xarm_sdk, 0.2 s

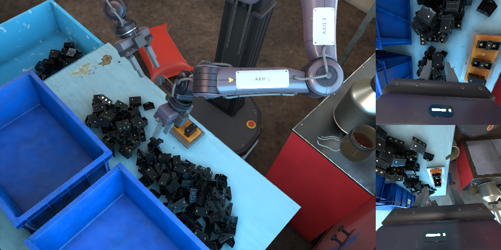R 393 -71 158, 8 65 -75, -99 11 0, 52. L 520 91 97, 39 -17 -90, -91 10 -41, 33. Base. Camera 950 458 1043, -45 -29 -85, -61 79 6
right.set_servo_cartesian([392.8, -70.6, 157.7, -180.0, 41.0, -96.6])
right.set_gripper_position(400)
left.set_servo_cartesian([519.5, 91.3, 96.6, -155.5, -6.4, -99.4])
left.set_gripper_position(255)
base.move(0.0, 0.0, 0.0)

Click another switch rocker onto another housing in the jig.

right.set_servo_cartesian([393.1, -70.4, 157.6, -180.0, 41.0, -96.6])
left.set_servo_cartesian([526.2, 89.1, 81.8, -156.1, -6.8, -99.3])
